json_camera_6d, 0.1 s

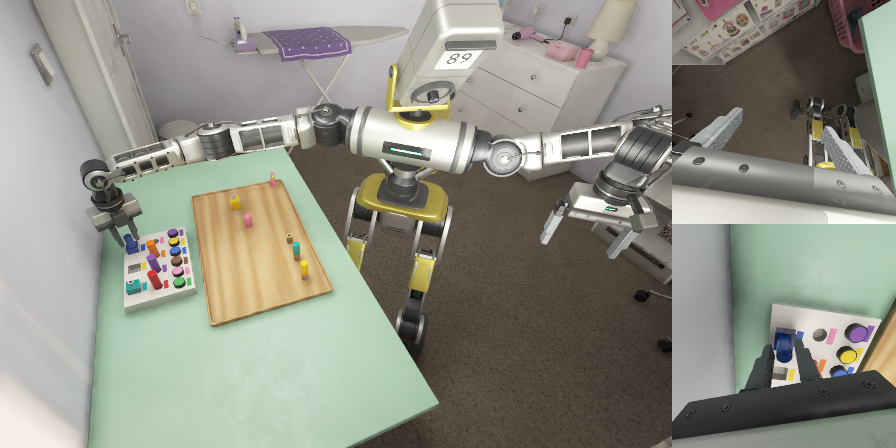R -571 41 987, -3 75 67, 71 -45 54, 29. L 474 39 701, -3 74 67, -95 -22 21, 110. Base. Camera 781, 3 -74 -67
{"right": {"position": [-0.571, 0.041, 0.987], "rotation": [-0.699, -0.492, 0.519, 0.715, -0.449, 0.536], "gripper": 0.029}, "left": {"position": [0.474, 0.039, 0.701], "rotation": [-0.301, 0.632, -0.714, -0.953, -0.222, 0.206], "gripper": 0.110}, "base": [0.000, 0.000, 0.000]}

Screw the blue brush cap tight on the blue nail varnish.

{"right": {"position": [-0.571, 0.041, 0.987], "rotation": [-0.694, -0.495, 0.523, 0.719, -0.446, 0.533], "gripper": 0.017}, "left": {"position": [0.474, 0.039, 0.701], "rotation": [-0.301, 0.632, -0.714, -0.953, -0.222, 0.206], "gripper": 0.110}, "base": [0.000, 0.000, 0.000]}
